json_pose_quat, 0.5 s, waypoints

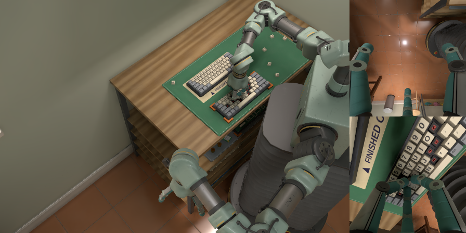R 361 -165 56, 0 0 -100, -88 48 0, 8, tips 0 -7 146, 14 7 147, -13 6 146. L 403 434 245, 0 0 -100, 0 -100 0, 142, tips 0 82 147, 71 -41 147, -71 -41 147. Base. Camera 257 825 1386, 21 -50 -84, -94 -34 -4
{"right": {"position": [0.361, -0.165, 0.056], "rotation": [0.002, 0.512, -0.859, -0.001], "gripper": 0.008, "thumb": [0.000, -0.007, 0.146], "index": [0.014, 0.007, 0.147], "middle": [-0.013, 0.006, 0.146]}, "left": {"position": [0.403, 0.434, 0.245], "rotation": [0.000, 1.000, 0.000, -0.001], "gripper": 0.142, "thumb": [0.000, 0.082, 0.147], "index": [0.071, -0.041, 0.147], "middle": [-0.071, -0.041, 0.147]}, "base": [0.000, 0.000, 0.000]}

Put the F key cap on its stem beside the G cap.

{"right": {"position": [0.361, -0.164, 0.050], "rotation": [0.003, 0.512, -0.859, -0.001], "gripper": 0.000, "thumb": [0.000, -0.005, 0.145], "index": [0.005, 0.004, 0.143], "middle": [-0.005, 0.003, 0.143]}, "left": {"position": [0.403, 0.434, 0.244], "rotation": [0.000, 1.000, 0.000, 0.000]}}
